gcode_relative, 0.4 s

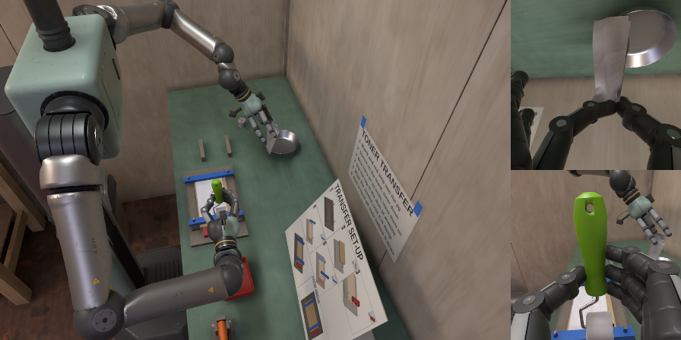R 349 -147 232, 2 100 5, 100 -2 2, 15, tips 0 -18 144, 23 16 146, 0 16 146, -23 16 145. L 580 191 193, 55 -19 -81, 25 97 -6, 0, tips 0 29 144, 23 -78 145, 0 15 138, -23 -78 145. Base. Camera 343 -834 1108, 11 66 -74, 98 -20 -2

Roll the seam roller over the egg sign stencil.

T1 G91 G1 X0.0 Y0.0 Z0.0 A0.0 B0.0 C0.0 S0.8
T2 G91 G1 X15.7 Y19.0 Z-4.4 A-18.1 B11.3 C28.7 S0.0
